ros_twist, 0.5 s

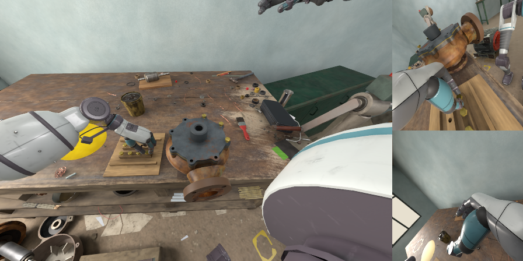R 546 -679 507, 31 87 -38, 94 -34 -2, 84, tips 21 6 153, 30 110 155, 6 110 155. L 603 -77 51, -2 -2 -100, 59 80 -3, 3, tips 21 -40 154, 24 -74 155, 9 -54 92. Base. Head -38 48. Camera 201 -49 557, 53 -42 -74, -62 -78 0

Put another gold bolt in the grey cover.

right_twist: {linear: {x: 0.000, y: 0.000, z: 0.000}, angular: {x: 0.00, y: 0.00, z: 0.00}}
right_gripper: {position: 0.084}
right_thumb: {thumb_x: 0.000, thumb_y: 0.000, thumb_z: 0.000}
right_index: {index_x: 0.000, index_y: 0.000, index_z: 0.000}
right_middle: {middle_x: 0.000, middle_y: 0.000, middle_z: 0.000}
left_twist: {linear: {x: 0.000, y: 0.000, z: 0.051}, angular: {x: 0.00, y: 0.00, z: 0.00}}
left_gripper: {position: 0.000}
left_thumb: {thumb_x: 0.002, thumb_y: -0.015, thumb_z: -0.004}
left_index: {index_x: 0.003, index_y: 0.010, index_z: -0.005}
left_middle: {middle_x: 0.000, middle_y: 0.001, middle_z: -0.009}
cmd_vel: {linear: {x: 0.000, y: 0.000}, angular: {z: 0.000}}
head: {pan: 0.00, tilt: 0.00}
